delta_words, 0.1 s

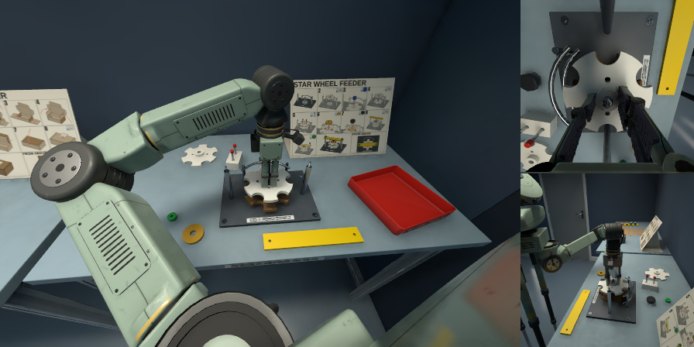R 23 359 368, 0 100 0, 8 0 -100, 36. Base. Head -25 43. Camera 462, 0 69 73, 100 0 0

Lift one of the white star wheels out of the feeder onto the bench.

R up 4 tipaway 0 close 36
